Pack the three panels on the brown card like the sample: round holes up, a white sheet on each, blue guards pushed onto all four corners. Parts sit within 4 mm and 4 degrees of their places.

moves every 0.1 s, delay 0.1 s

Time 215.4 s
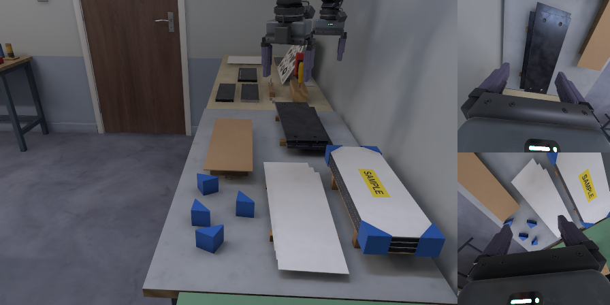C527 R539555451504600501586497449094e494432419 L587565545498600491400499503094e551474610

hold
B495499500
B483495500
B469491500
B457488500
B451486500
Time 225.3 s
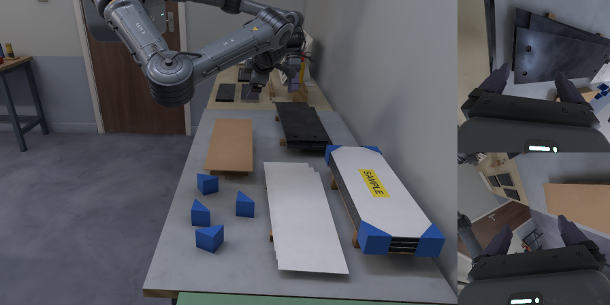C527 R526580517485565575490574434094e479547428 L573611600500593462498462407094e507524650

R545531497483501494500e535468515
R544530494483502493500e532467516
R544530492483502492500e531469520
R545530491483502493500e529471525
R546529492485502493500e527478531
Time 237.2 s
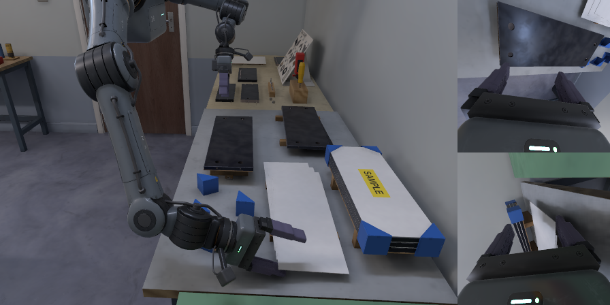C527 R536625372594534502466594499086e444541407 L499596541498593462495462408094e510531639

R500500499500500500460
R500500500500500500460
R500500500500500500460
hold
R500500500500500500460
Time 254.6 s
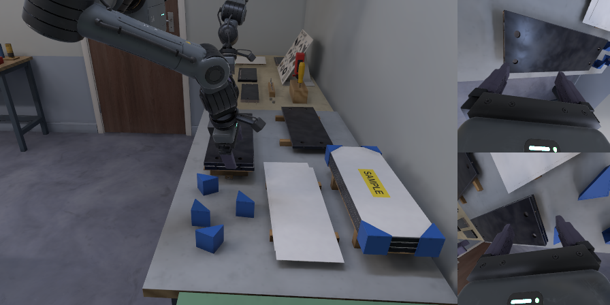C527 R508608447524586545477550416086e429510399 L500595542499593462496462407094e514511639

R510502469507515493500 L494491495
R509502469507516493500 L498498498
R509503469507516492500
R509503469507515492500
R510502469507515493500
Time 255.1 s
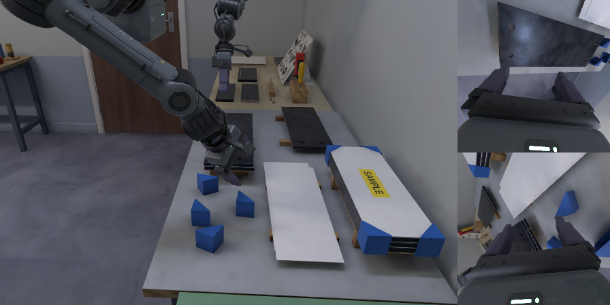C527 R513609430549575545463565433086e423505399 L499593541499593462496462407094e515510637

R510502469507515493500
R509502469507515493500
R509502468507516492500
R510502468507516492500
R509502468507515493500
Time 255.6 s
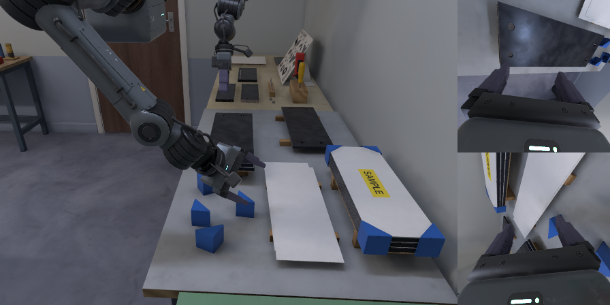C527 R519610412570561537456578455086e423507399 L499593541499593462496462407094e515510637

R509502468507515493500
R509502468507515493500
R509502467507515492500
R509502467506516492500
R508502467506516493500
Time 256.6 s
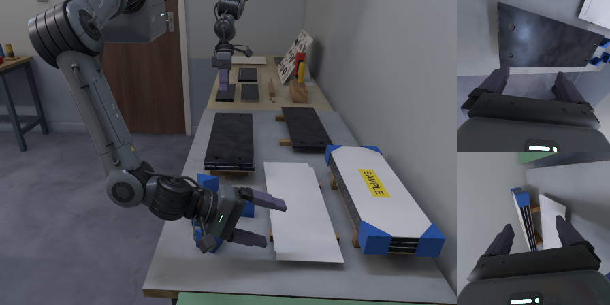C527 R527612379594535505466594498086e432524400 L499593541499593462496462407094e515510637

hold
hold
hold
R501507500e507505502
R502514499
R503518500 L500500501
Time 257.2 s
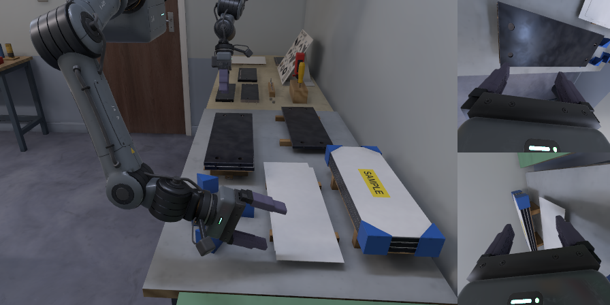C527 R527614379594535505465594498086e434526401 L499593541499593462496462407094e515510637

R501522500
R501520499
R502515499
R504509500
R508505500
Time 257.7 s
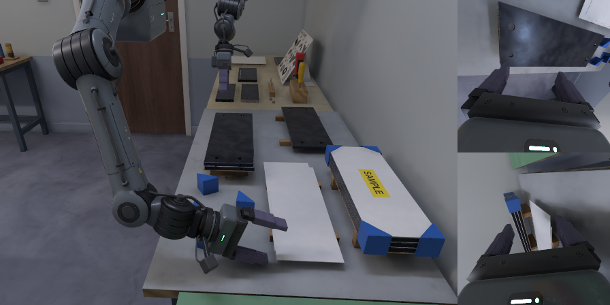C527 R528623379594535505466594498086e438535404 L499593541499593462496462407094e515510637

R511502500
R514501501
R515500501
R513500501
R507500500
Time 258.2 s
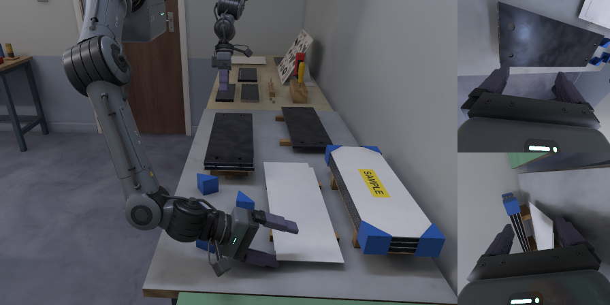C527 R534625379594534505466594498086e441538406 L499593541499593462496462407094e515510637

R502500500
hold
R500500500500500500460
R500500500500500500460
R500500500500500500460
hold
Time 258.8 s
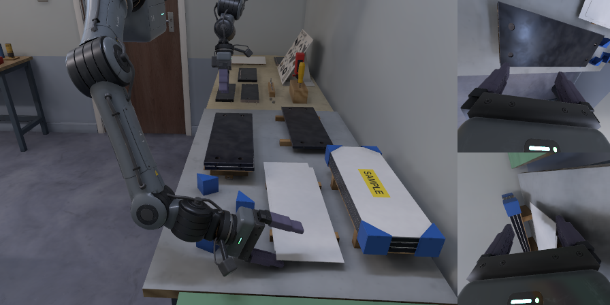C527 R536625379594535505465594498083e441539406 L499593541499593462496462407094e515510637

R500500500500500500460
R500500500500500500460
R500500500500500500460
R500500500500500500460
R500500500500500500460
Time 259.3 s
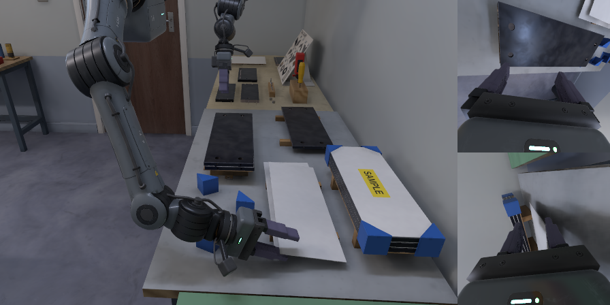C527 R536625379594535505465594498032e441539406 L499593541499593462496462407094e515510637

R500500500500500500468
hold
hold
hold
R499503501499500501500
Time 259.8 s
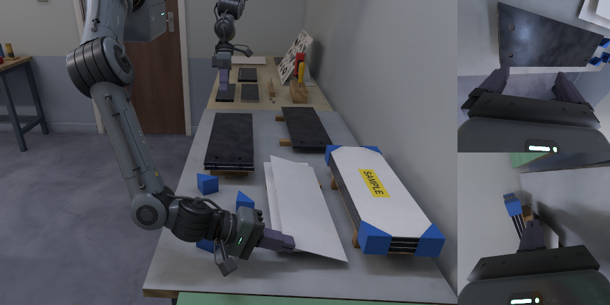C527 R536624379594533505467594499001e441539406 L499593541499593462496462407094e515510637

hold
hold
R498494500499500497500
R496484500499500491500
R496475500499500486500
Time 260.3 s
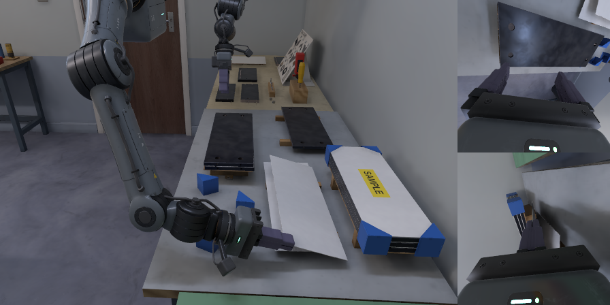C527 R536621379596526504474597499000e440541407 L499593541499593462496462407094e515510637

R496471501500501484500
R493470507501501483500
R489471514501502482500
R484476525500503484500
R480481534500504486500e483504499
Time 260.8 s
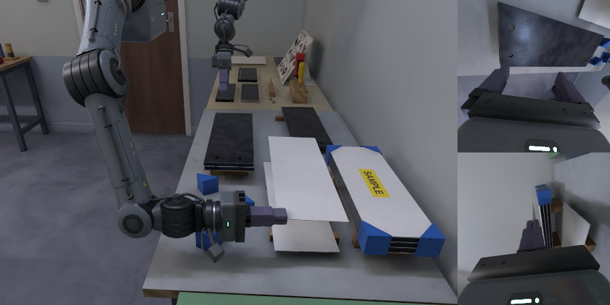C527 R530606385600496501504600500000e437544408 L499593541499593462496462407094e515510637

R480483537500504487500e480506501
R481486537500503488500e481510504
R481487538500503489500e475514507
R478488541500503489500e466517511
R474489542500503491500e464517513
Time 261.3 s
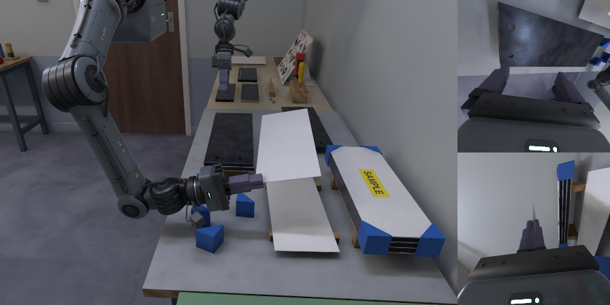C527 R521598404597476494524597498000e427548409 L499593541499593462496462407094e515510637

R473492542500502494500e468513512
R474497542500500498500e470508510
R474503542500498502500e470503509
R472510541500497507500e470496506
R472517539500495512500e472489503
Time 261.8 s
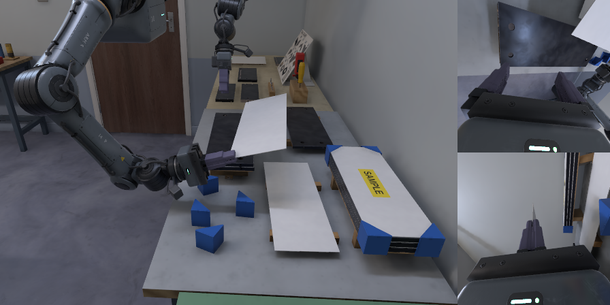C527 R506597428596473493527596498000e409553415 L499593541499593462496462407094e515510637

R473520538501494514500e474486501
R473521537501494515500e482486499
R472521538501494513500
R473519538500496508500
R478514533500498504500
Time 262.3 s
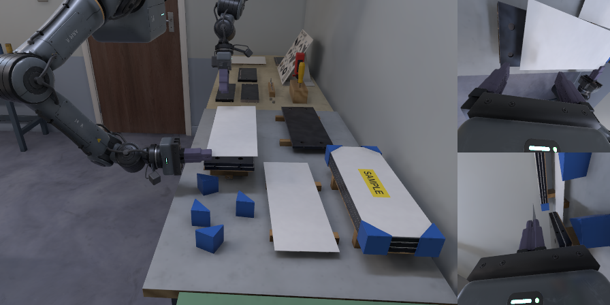C527 R489609451600499503501600499000e395548417 L499593541499593462496462407094e515510637

R483510526
R490506516
hold
hold
hold
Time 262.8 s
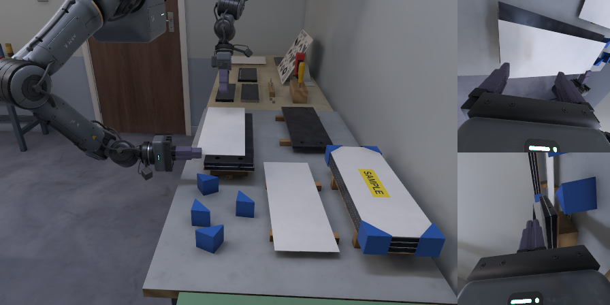C527 R484612459600500504500600499000e392551420 L499593541499593462496462407094e515510637

R500500500
hold
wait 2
R500507500 L494505491502500500500
R500513500501501499500 L487511481506500500500e513500458
R499513499 L480516472509500500500e515500437
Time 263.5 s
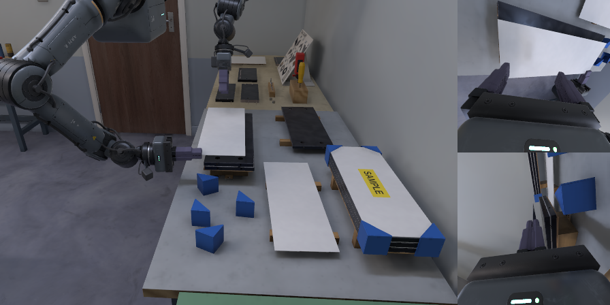C527 R484615459600500504500600500000e391553422 L497595538498594465496465407094e518510628

R500510499500501500524 L476519467511500499500
R500506499 L474521464511500499500
L474521462511500500500
L473521463512500500500
L474521464512500499500
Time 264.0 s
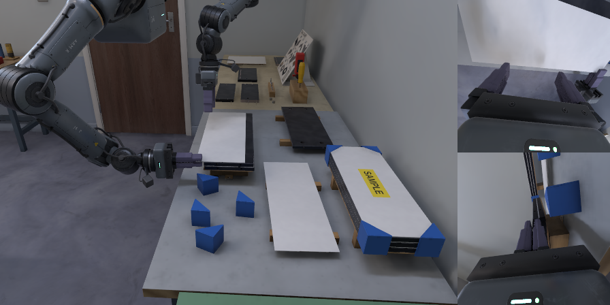C527 R484618459600500502500600500021e391555424 L484606519499599485496485401094e518515586

L478521469510500499500
R498500500 L485520476508500499500
R492500500 L495521487
R484499499 L504519495501501500500
R482493498 L510511500
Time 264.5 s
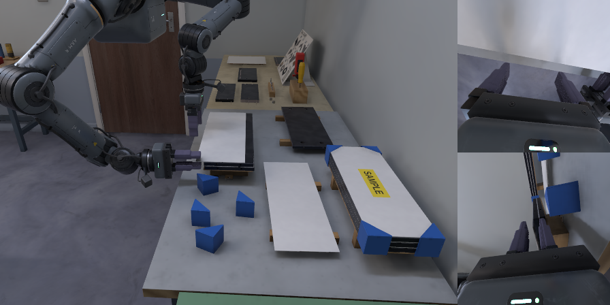C527 R481618458600500502500600500024e390554424 L476617506500600500495500400094e509521565

R485486495 L513503500
R489479492 L515500499
R493475490 L514500499
R495477491 L512500499
R496481493 L509500499
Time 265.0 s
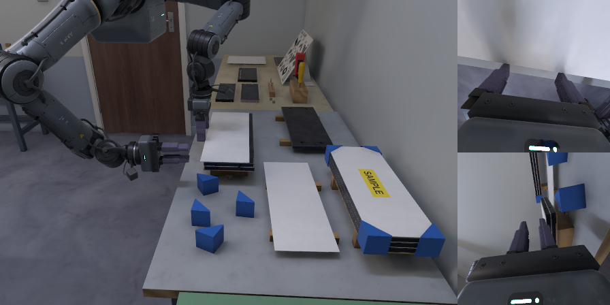C527 R474608455600500503500600500024e390544417 L483619506500600500495500400094e510521568

R498489497 L505500500
hold
hold
hold
R500500500
hold
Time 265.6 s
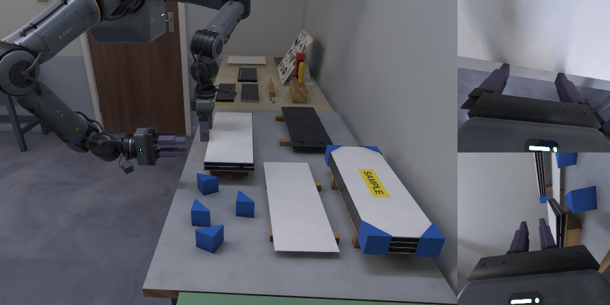C527 R473604453600500503500600500024e390541416 L484619506500600500495500400094e510521568

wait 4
R501500500
hold
R501500500
hold
hold
R511499508498496503500 L499490501
R523498517495492506500 L498480503
R532497521493490508500 L507478510499500500500
R536497525492488509500 L517483520498500500500e514484528
